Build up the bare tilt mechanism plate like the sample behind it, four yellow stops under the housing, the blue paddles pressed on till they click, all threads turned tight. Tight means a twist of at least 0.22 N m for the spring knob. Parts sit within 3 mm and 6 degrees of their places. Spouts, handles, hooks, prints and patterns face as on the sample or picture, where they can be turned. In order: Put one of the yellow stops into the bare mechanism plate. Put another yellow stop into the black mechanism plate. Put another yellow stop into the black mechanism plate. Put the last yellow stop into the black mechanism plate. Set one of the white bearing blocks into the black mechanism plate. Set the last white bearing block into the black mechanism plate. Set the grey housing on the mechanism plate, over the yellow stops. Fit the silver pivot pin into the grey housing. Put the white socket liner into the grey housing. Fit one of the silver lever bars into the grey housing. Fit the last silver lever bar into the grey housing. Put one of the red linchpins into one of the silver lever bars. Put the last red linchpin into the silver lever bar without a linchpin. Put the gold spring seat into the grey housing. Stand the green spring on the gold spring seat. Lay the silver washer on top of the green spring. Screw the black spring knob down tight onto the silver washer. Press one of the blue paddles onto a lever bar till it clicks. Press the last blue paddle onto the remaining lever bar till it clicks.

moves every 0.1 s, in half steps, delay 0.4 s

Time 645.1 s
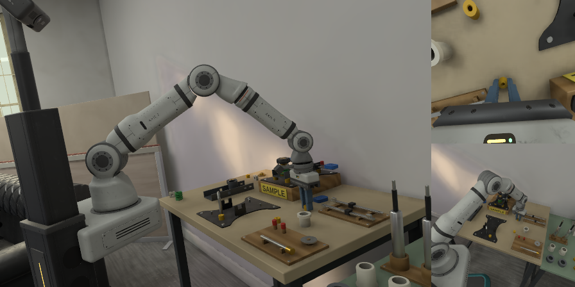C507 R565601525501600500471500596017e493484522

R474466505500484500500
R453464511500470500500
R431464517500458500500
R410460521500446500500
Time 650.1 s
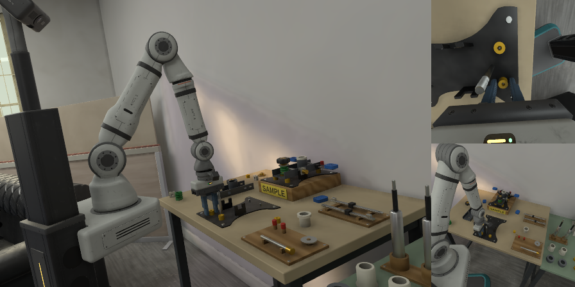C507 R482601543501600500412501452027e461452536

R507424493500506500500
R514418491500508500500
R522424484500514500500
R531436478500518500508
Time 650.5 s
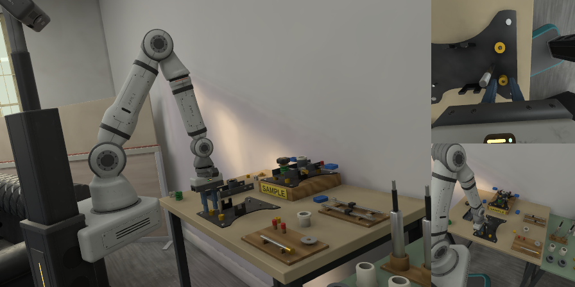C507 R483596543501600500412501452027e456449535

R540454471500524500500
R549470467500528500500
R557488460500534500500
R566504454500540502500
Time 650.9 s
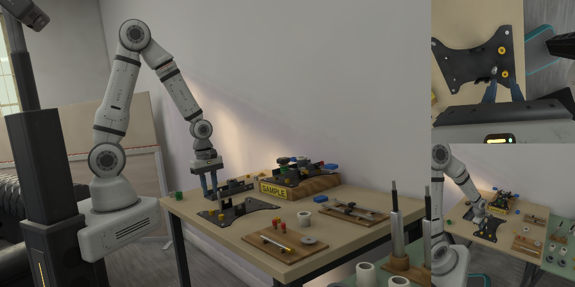C507 R486578541501600501409502459027e438440527

R576522446500546502500
R583536441500550500500
R588546438498552498500
R590552437498554500500
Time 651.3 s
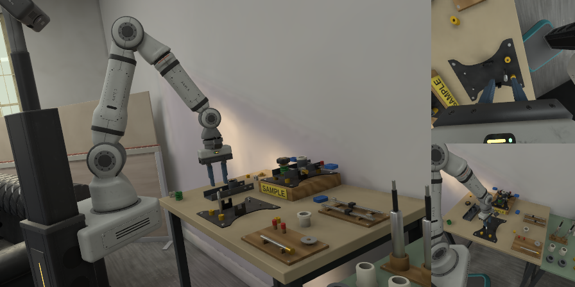C507 R495573535502600501403502477035e440440524

R592554437498554500500
R588552438500552498500
R574544446500546498500
R560534457498536500500
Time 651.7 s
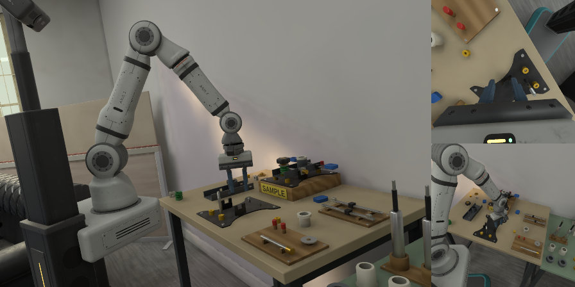C507 R514581521501600501401501517035e460450518

R542524472498524500500
R526516485500516498500
R510506492500508498500
hold
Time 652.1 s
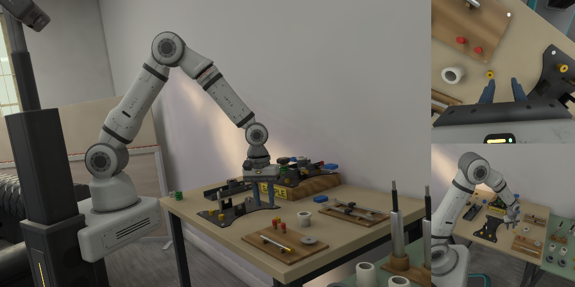C507 R531591509501600501414500551035e474461512

hold
R500500502
hold
hold
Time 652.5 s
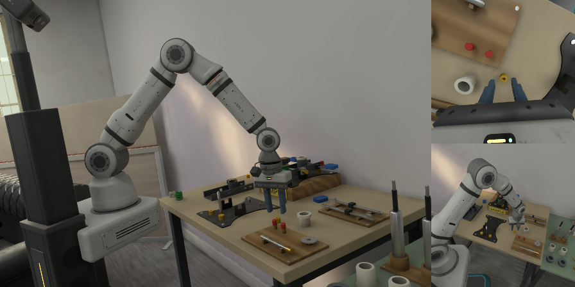C507 R536593505501600501419500559035e477463511

R500508502
R499516504
R499528504
R500536502
R498534500
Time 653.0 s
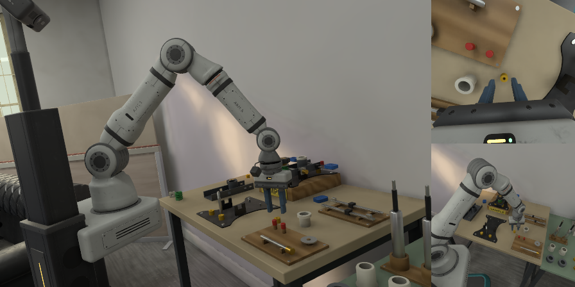C507 R536593506501600500419501559035e477463511

R500522500
R498510500
R500502500
hold
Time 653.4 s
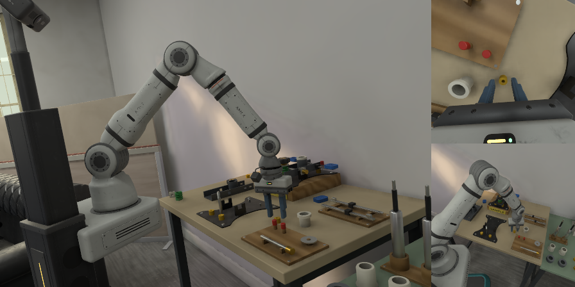C507 R536600506501600500419501559035e480467511

R500500500500500500465
hold
hold
hold
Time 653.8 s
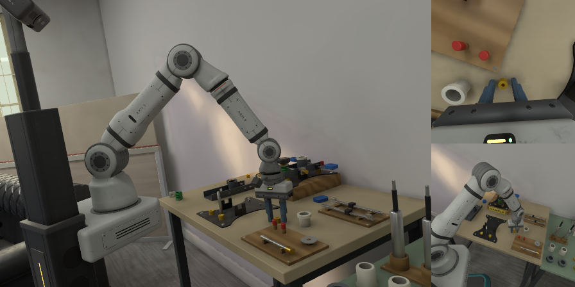C507 R536602506501600500419501559035e481468511

hold
hold
R500498500
R500490500
R500482502
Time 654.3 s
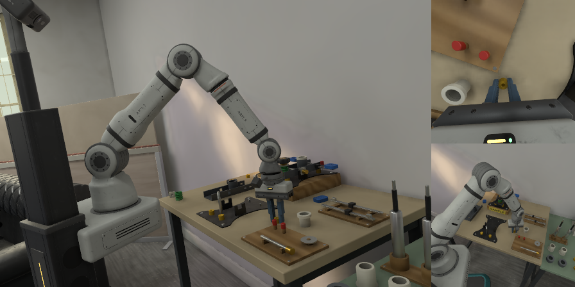C507 R536602506501600500419501559018e481468511

R498476510500502500500
R496476522
R491482543500506500500
R487490565500508500500
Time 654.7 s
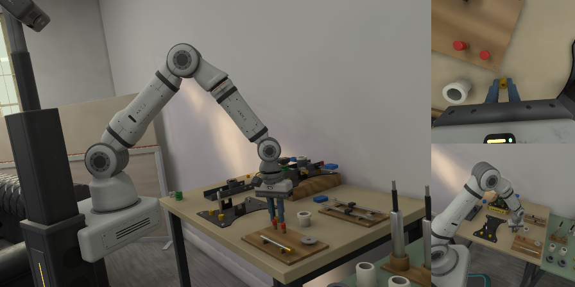C507 R536600506501600500419501559017e480467511

R483496586500510500500
R482498600500512500500
R481496606502514500500
R479496602502514500500
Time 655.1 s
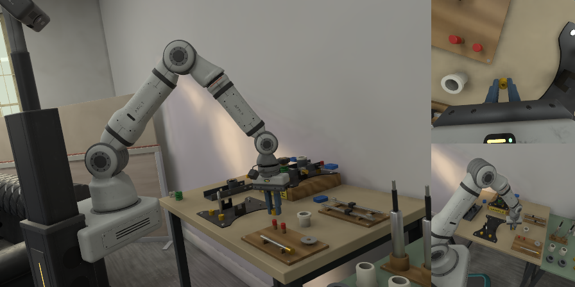C507 R535596513501600500421501561017e478464514

R483496586502510500500
R487498567500508500500
R491498545500506500500
R494498527
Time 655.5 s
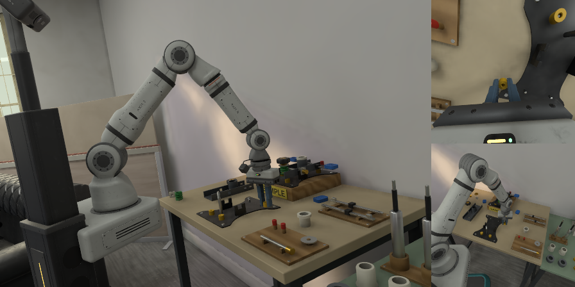C507 R530596536501600500428501569017e475462528

R497498514502502500500
hold
hold
R500500498
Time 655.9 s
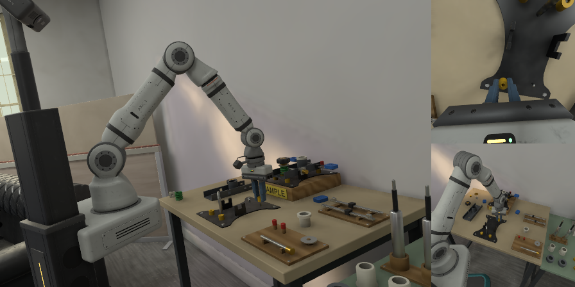C507 R528595547501600500431501572017e474462533

R500502498
R500506500
R502512500
R502516500
R500516498
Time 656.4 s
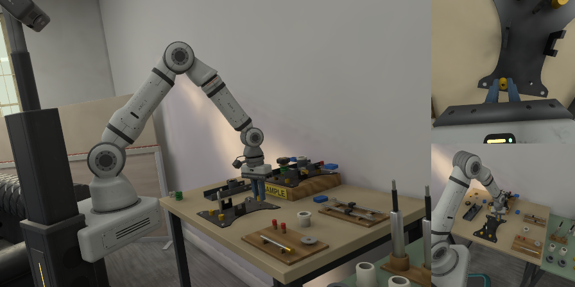C507 R528595548501600501431500572017e474462534

R500514500
R500514500
R500518500
R500520500
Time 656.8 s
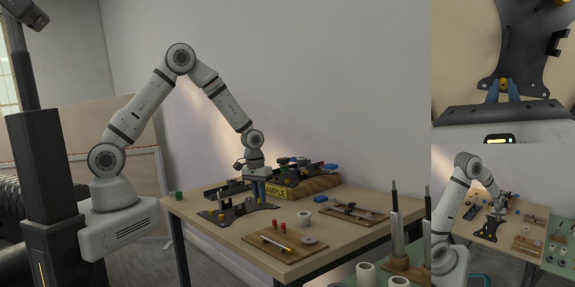C507 R528598548501600501431500572017e476464535

R500522500
R500520500
hold
hold
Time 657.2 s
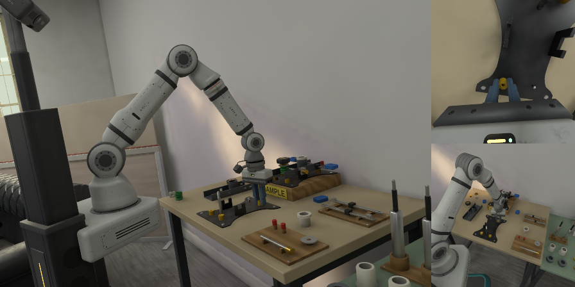C507 R528600548501600501431500572017e477465535

R500510500
R500502500
hold
R500500500500500500510
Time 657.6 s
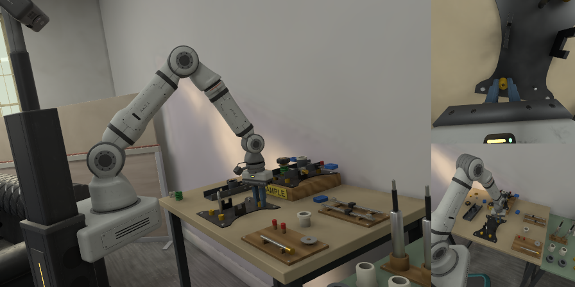C507 R528601548501600501431500572017e477466535

hold
hold
hold
R500498500
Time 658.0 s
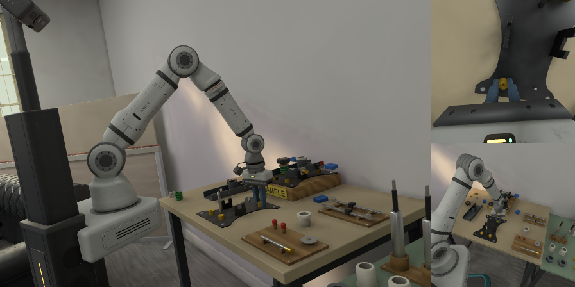C507 R528601548501600501431500572018e477465535

R500490500
R500478500
R500460502
R499446506
R500436520
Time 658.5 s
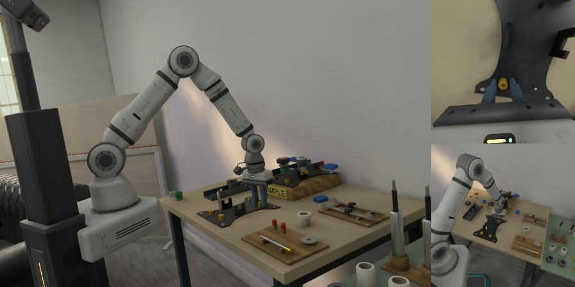C507 R528601548501600501431500572027e477465535

R500436539500500500508
R499450567
R498470589
R499488608
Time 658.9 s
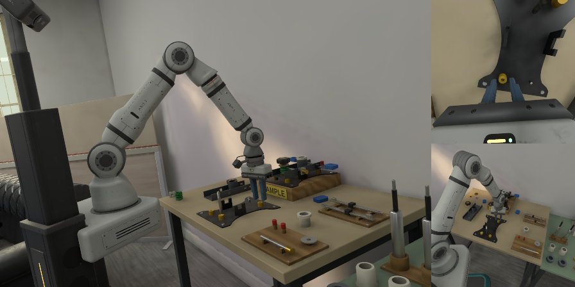C507 R528592549501600501431500573027e471459534

R501498618
R500502622
R500502622
R498502622
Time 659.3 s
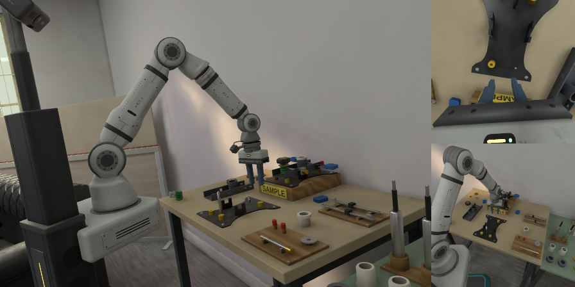C507 R528583564502600501431501572035e466458542

R498500622
R500500622
R500502622
R500502622
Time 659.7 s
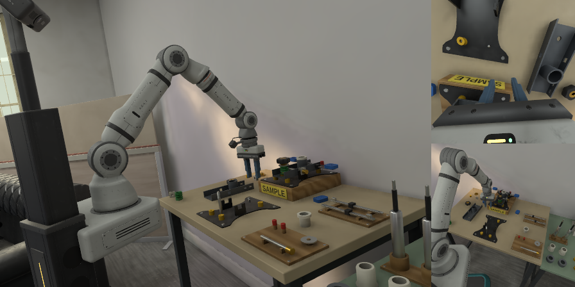C507 R528583590501600501431500572035e467464556

R500502622
R500502620
R498502620
R498500620
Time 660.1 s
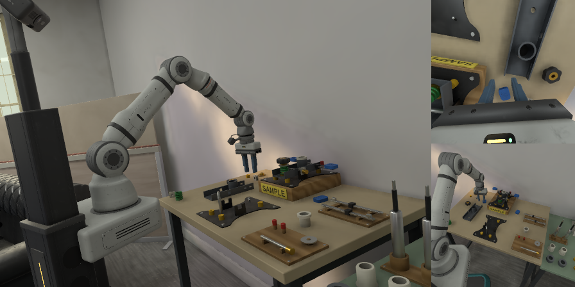C507 R527583616501600501431500572035e467473569

R499502618
R500512602
R500522582
R501534555502500500500
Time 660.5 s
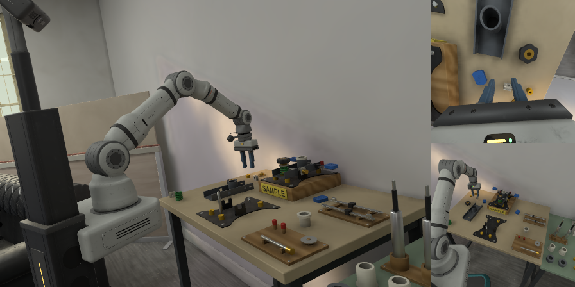C507 R527583641501600501431500572035e468487582

R502540533
R501536515
R501524506500500500500
R500512500
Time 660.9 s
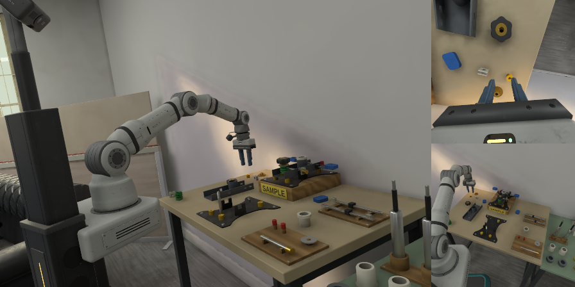C507 R526586661501600501431500572035e468507592

hold
hold
hold
R500500500
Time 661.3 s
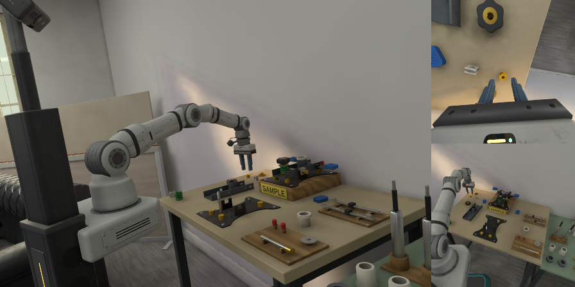C507 R526593664500600501431499572035e469514594

R500502500
R500508500
R498516498
R498528498
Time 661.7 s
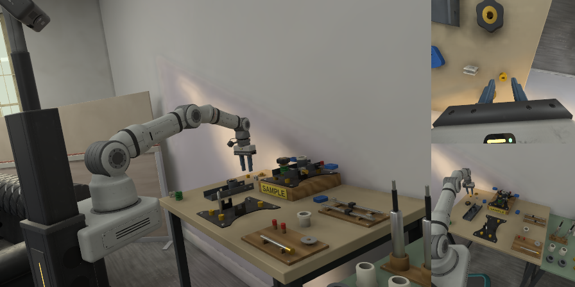C507 R526593664500600501431499572035e469513594

R500534498
R500532500
R500520500500500500465
R498508500
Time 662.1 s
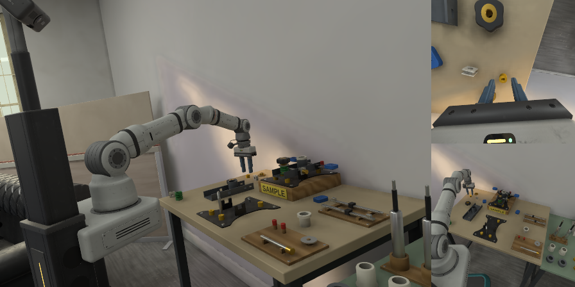C507 R526597664500600501431499572035e469515594

R500502500
hold
hold
hold
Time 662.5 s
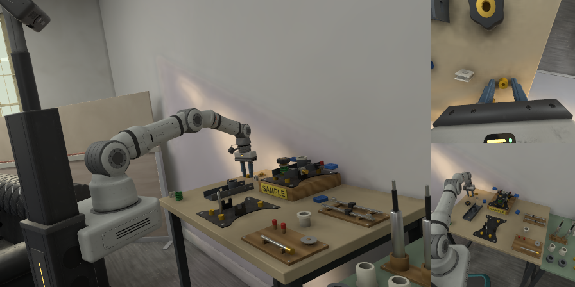C507 R526602664500600501431499572032e469518594

R500498500
R500490500
R498478498
R498464489
R498456477
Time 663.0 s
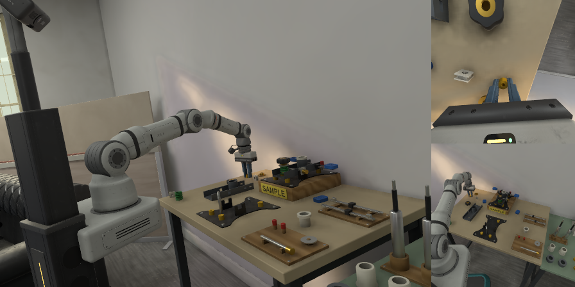C507 R526602664500600501431499572018e469518594

R497458453
R494468429
R491474404
R490476388500500500500
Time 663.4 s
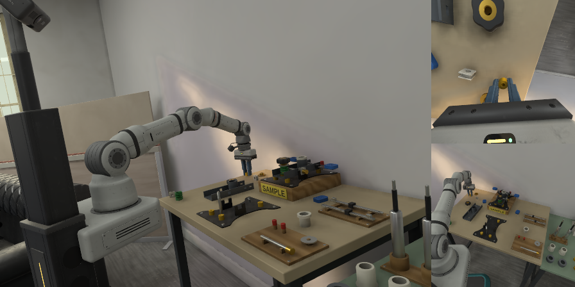C507 R526596663500600501431499572018e469511593

R490476380
R490476378
R490476378
R490476380
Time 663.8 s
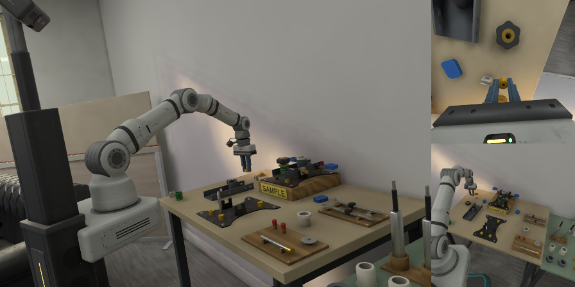C507 R525591650500600501431499572018e468494586

R490476380
R490476380
R490476380
R490476380
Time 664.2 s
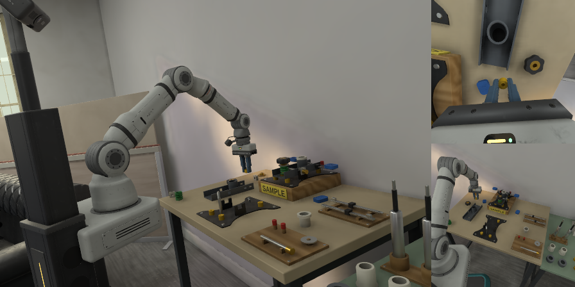C507 R523585621501600502431499572018e466471569

R491480382
R492486388
R492500400
R493518415
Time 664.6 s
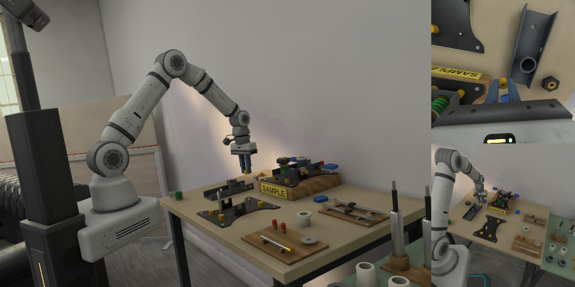C507 R522581599501600501431499572018e463462558

R495540434
R496554450
R498560469
R499556484
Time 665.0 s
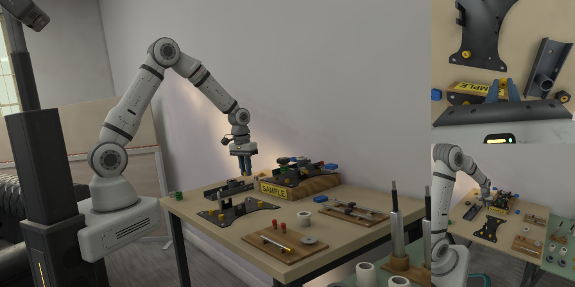C507 R520579573501600501431500572018e461454543

R499544494
R498530498
R500514500
hold
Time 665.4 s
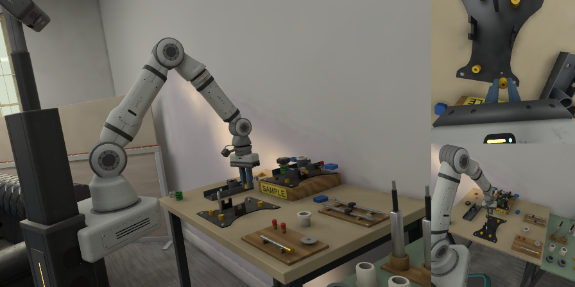C507 R519588564501600501431500572018e466457542

hold
hold
R500506500
R500512500
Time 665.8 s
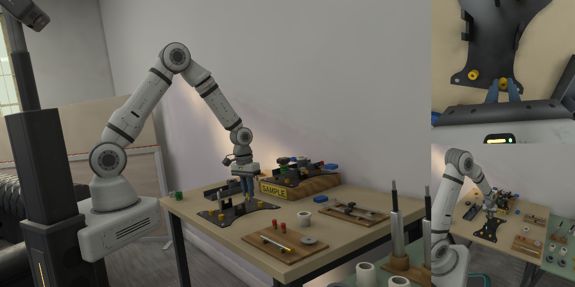C507 R519596563501600501431500572018e470461543

R502514502
R502514502
R500514500
R500516498
R500518500
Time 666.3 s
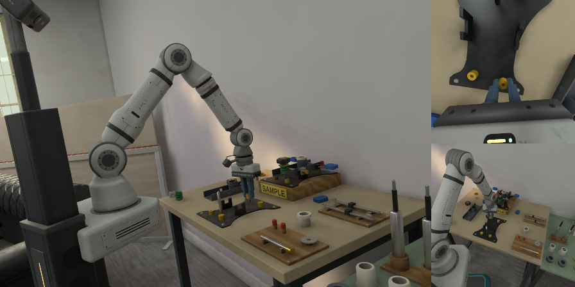C507 R519597563501600501431500572018e470461544

R500520500
R500520500
R500518500
R500518500
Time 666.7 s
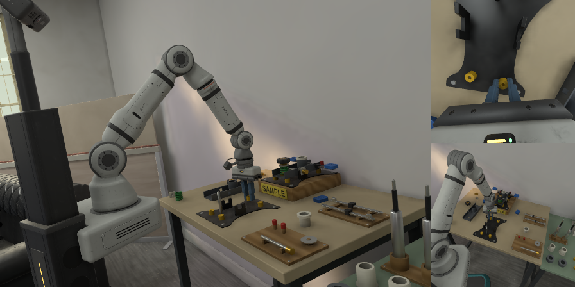C507 R519600564501600501431500572018e472464544

hold
hold
R500510500
R500502500
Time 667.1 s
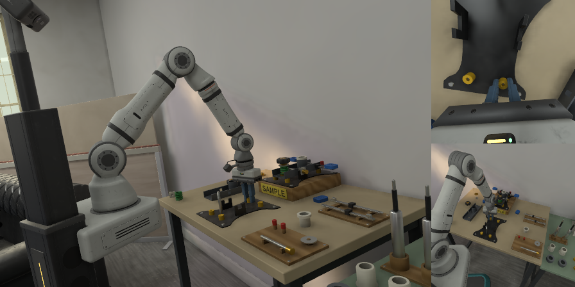C507 R519601564501600501431500572018e473464545

R500500500
R500500500500500500510
R500500500500500500509
hold
hold
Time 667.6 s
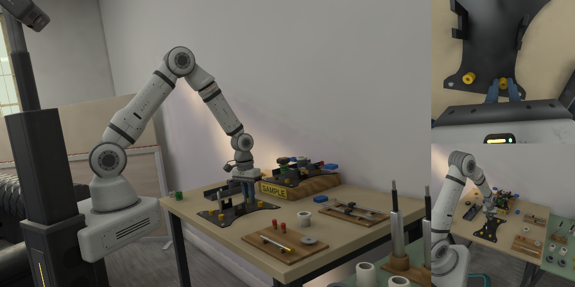C507 R519601564501600501431500572018e473464545

R500498500
R500490500
R498478500
R493462503500502500500
R488452510500504500503
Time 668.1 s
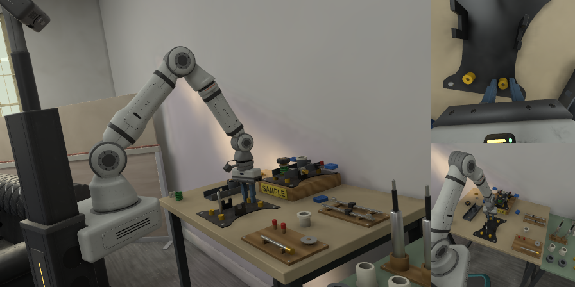C507 R519601564501600501431500572027e473464545

R471458521500508500500
R450472535500514500500
R427484550500520500500
R412490564500524500500
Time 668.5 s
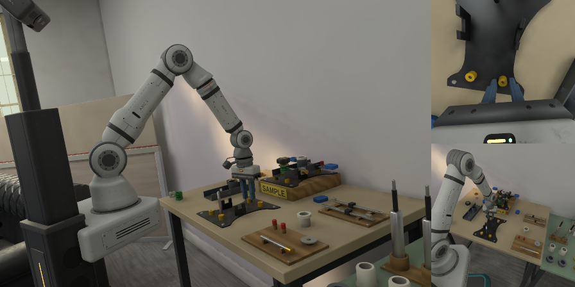C507 R519597564501600501431500573027e470461544

R402494570500528500500
R398494571500530500500
R396492571502530500500
R396492573502528500500
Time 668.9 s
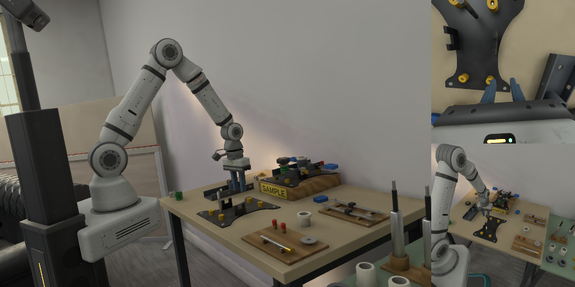C507 R509590571501600501439500579030e461455546

R397492573502528502500
R397492573500530502500
R397492573500530502500
R396492573502530502500
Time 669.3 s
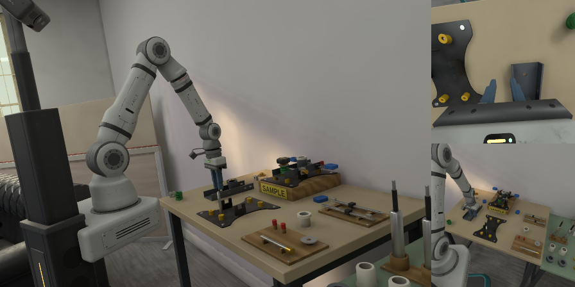C507 R485589587502600501459500591030e446450556

R396492573502530502500
R398492571502528500500
R407494567500526500500
R421498558500522502500
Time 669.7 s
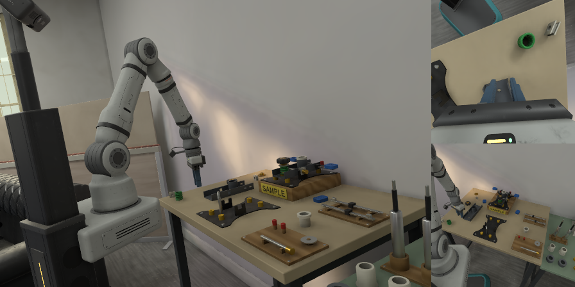C507 R463587603501600500479500598030e434449563

R443512541502516502500
R464524527502510500500
R481528514502506500500
R493524507
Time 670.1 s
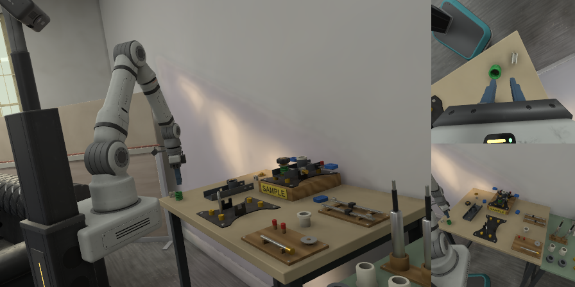C507 R443585617501600500499500600030e424450569

hold
R500504500
R500500500
hold
